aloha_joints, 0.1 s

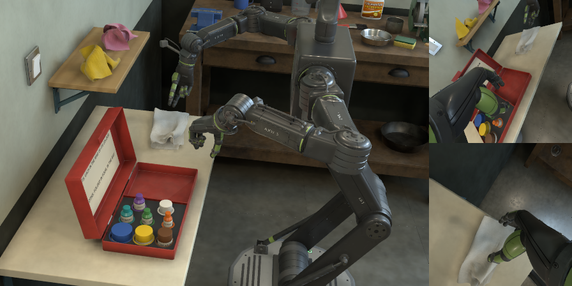R joints 77 52 -88 97 -102 69 -38, 525 -203 911, 21 70 -69, 7 -71 -70, 83, tips 15 -2 125, 24 96 126, 6 96 126, -10 40 66, -21 39 60. L joints 86 104 -78 130 107 -54 -16, 340 336 1054, 8 -6 -100, -78 62 -10, 40, tips 15 -19 124, 24 -74 125, 6 -75 125, -10 -40 66, -22 -39 60. Torso joints 443. Base. Camera 212 1746 1965, 6 -84 -53, -99 -10 5
[1.499, 1.824, -1.364, 2.261, 1.863, -0.944, -0.285, 0.42, 0.015, -0.019, 0.124, 0.024, -0.074, 0.125, 0.006, -0.075, 0.125, -0.010, -0.040, 0.066, -0.022, -0.039, 0.060, 1.349, 0.911, -1.539, 1.701, -1.787, 1.206, -0.671, 0.86, 0.015, -0.002, 0.125, 0.024, 0.096, 0.126, 0.006, 0.096, 0.126, -0.010, 0.040, 0.066, -0.021, 0.039, 0.060, 0.443, 0.000, 0.000, 0.000]

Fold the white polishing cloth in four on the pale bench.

[1.499, 1.823, -1.364, 2.262, 1.862, -0.944, -0.284, 0.42, 0.015, -0.019, 0.124, 0.023, -0.074, 0.125, 0.006, -0.074, 0.125, -0.010, -0.040, 0.067, -0.021, -0.039, 0.060, 1.273, 0.989, -1.501, 1.656, -1.687, 1.077, -0.798, 0.91, 0.015, -0.004, 0.125, 0.024, 0.098, 0.126, 0.006, 0.098, 0.126, -0.010, 0.040, 0.066, -0.021, 0.039, 0.060, 0.443, 0.000, 0.000, 0.000]
